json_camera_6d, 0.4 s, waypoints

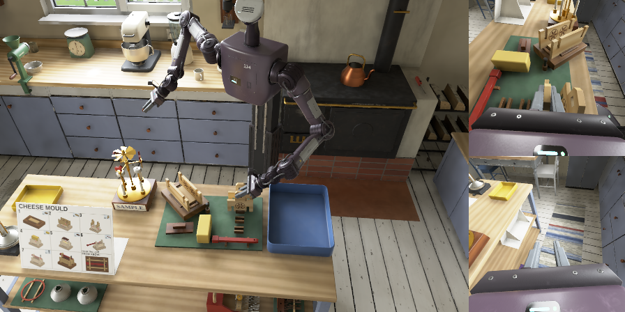R -507 -270 2101, -72 62 30, -24 -64 73, 26. L 17 181 1734, -76 46 46, 6 -65 75, 12. Base. Camera 1409, -2 -75 -66
{"right": {"position": [-0.507, -0.270, 2.101], "rotation": [-0.646, -0.458, -0.610, -0.241, -0.637, 0.733], "gripper": 0.026}, "left": {"position": [0.017, 0.181, 1.734], "rotation": [-0.646, -0.600, -0.471, 0.058, -0.654, 0.754], "gripper": 0.012}, "base": [0.000, 0.000, 0.000]}

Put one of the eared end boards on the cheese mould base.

{"right": {"position": [-0.507, -0.270, 2.102], "rotation": [-0.646, -0.458, -0.611, -0.241, -0.638, 0.732], "gripper": 0.026}, "left": {"position": [-0.018, 0.135, 1.690], "rotation": [-0.649, -0.563, -0.511, -0.026, -0.656, 0.754], "gripper": 0.000}, "base": [0.000, 0.000, 0.000]}
